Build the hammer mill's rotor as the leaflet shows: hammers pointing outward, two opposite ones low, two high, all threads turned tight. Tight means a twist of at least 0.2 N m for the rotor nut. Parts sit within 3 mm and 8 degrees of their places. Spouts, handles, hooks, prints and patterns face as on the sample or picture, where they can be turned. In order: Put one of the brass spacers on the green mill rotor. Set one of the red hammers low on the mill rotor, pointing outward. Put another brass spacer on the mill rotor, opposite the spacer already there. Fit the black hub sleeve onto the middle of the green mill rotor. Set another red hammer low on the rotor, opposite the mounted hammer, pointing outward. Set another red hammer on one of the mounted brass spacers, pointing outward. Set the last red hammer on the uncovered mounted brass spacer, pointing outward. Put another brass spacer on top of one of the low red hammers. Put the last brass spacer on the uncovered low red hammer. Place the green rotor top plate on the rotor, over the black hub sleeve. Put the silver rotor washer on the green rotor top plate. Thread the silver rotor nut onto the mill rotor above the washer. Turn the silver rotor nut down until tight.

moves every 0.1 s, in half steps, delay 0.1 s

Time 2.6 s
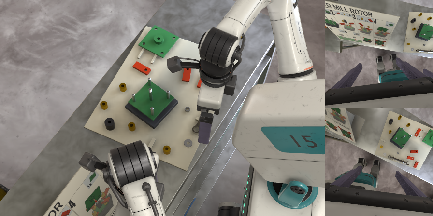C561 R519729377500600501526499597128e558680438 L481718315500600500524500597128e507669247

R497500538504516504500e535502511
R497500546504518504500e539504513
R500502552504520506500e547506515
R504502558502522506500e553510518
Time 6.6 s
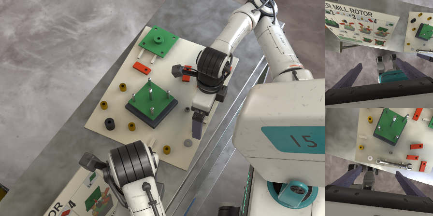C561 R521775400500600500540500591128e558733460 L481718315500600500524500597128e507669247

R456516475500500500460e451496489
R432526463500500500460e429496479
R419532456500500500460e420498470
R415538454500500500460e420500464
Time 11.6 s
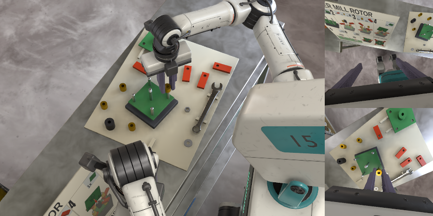C561 R494777425500600500593500537020e557731459 L481718315500600500524500597128e507669247

R500518500
R500524500e506502498
R500530500e506502504
R500530500e506504502
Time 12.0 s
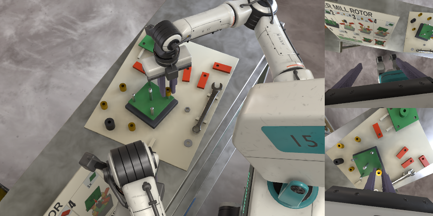C561 R494782425500600500593500537020e558732460 L481718315500600500524500597128e507669247

R500528500
R500522500
R500514500
R500506500
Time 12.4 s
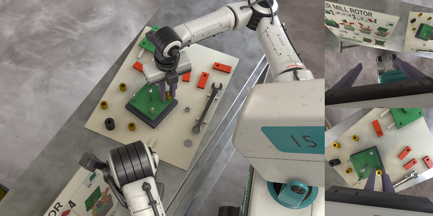C561 R494788425500600500593500537020e559733460 L481718315500600500524500597128e507669247

R500502500
hold
hold
R500500500500500500520
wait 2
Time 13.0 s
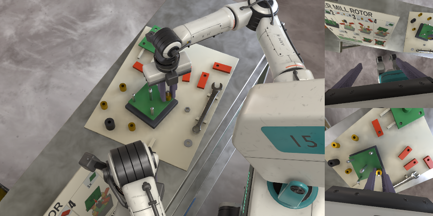C561 R494788425500600500593500537020e559734460 L481718315500600500524500597128e507669247

hold
hold
hold
R500478502
R502454504500502500500
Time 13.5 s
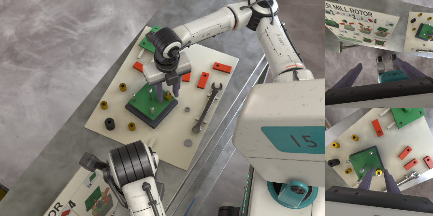C561 R494788425500600500593500537040e559734460 L481718315500600500524500597128e507669247

R509436517500510500500
R518434533500518500500
R530466552500528498500
R537506567500536498500
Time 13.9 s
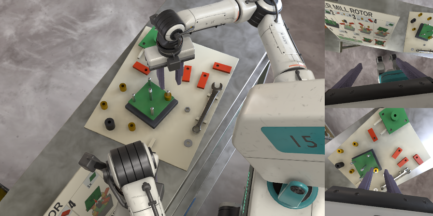C561 R497775430499600500596501527040e561731460 L481718315500600500524500597128e507669247

R539534571500538500500
R537550569500536500500
R536558565502534500500
R532558558502532500500
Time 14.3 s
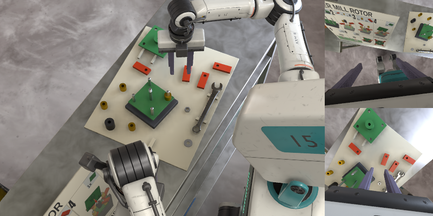C561 R505783445500600499600500499040e575732462 L481718315500600500524500597128e507669247

R525550544500524500500
R516540527500514500500
R507524513
R502508504500502500500
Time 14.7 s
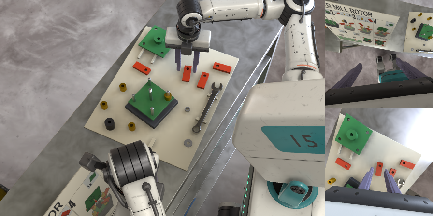C561 R510793454500600499599500484040e584733461 L481718315500600500524500597128e507669247

R500502502
hold
hold
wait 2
R500516498
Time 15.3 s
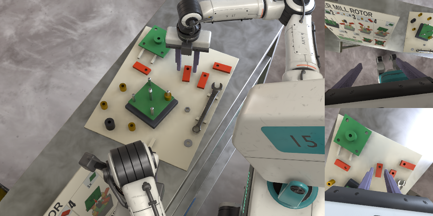C561 R510794454500600499599500483040e585733461 L481718315500600500524500597128e507669247

R500530496502502500500
R502528498
R500520500
R500512500
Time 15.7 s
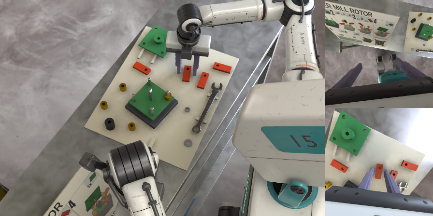C561 R510798454500600500598500482040e585733461 L481718315500600500524500597128e507669247

hold
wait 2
R500498500500500500478
hold
hold
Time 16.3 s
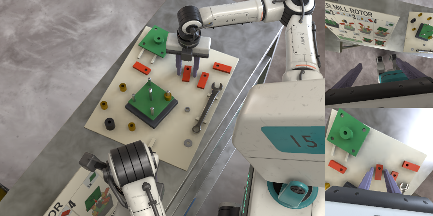C561 R510800454500600500598500482040e585734461 L481718315500600500524500597128e507669247

hold
hold
hold
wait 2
R496476496
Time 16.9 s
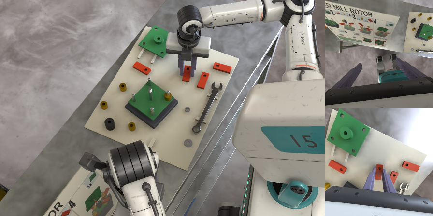C561 R510800454500600500598500482024e585734461 L481718315500600500524500597128e507669247

R493448489500498500500
R484426473500494500500
R473418454500492500500
R464424437500490498500e436488501 Le500500500
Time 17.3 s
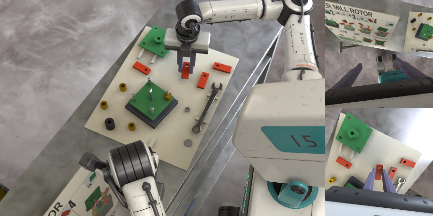C561 R508790451499600500599501484024e582733461 L481718315500600500524500597128e507669247

R457436427500488498500
R452448418498488500500
R450458414498488500500
R446466412500486500500
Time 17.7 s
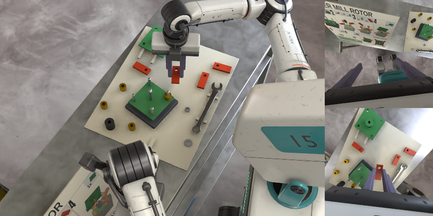C561 R499775435500600500600500493024e566730461 L481718315500600500524500597128e507669247

R446476408500484500500e414470474
R446492410498486502500e422474470
R450510416498488502500e428490469
R466532443498490500500e453504479
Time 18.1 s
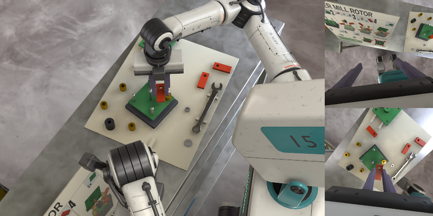C561 R487770416500600500600500504024e546726455 L481718315500600500524500597128e507669247

R482542471
R495530490500498502500
R500512498
R500504500
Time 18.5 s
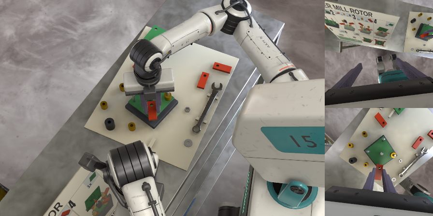C561 R482777407500600500600500508024e539727452 L481718315500600500524500597128e507669247

hold
hold
hold
hold
R500504500
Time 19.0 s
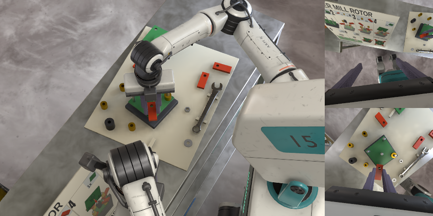C561 R482778407500600500600500509024e540728452 L481718315500600500524500597128e507669247

R500510500
R502516500
R502518500
R500522500
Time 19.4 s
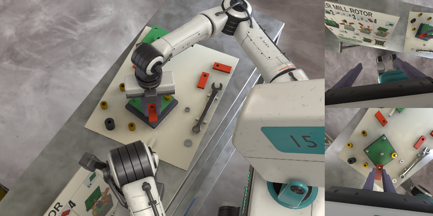C561 R482780407500600500600500509024e540728453 L481718315500600500524500597128e507669247

R500528500
R500530500
R500528500
R500522500
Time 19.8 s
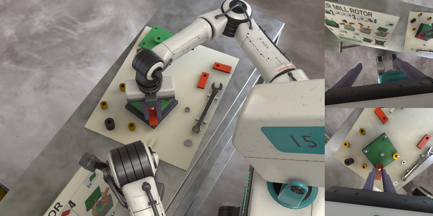C561 R482786407500600500600500509024e540731453 L481718315500600500524500597128e507669247

R500514500
hold
R500502500
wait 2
R500502500500500500510
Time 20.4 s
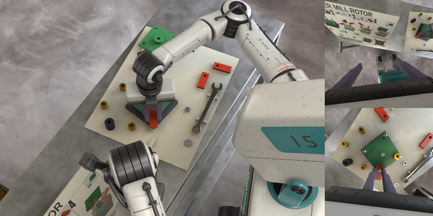C561 R482789407500600500600500509024e541732453 L481718315500600500524500597128e507669247

R500502500500500500508
hold
hold
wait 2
R500488500
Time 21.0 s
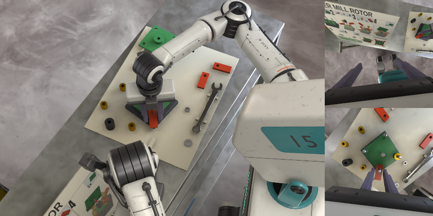C561 R482789407500600500600500509032e541732453 L481718315500600500524500597128e507669247

R500470500
R500468500
R500484500
hold
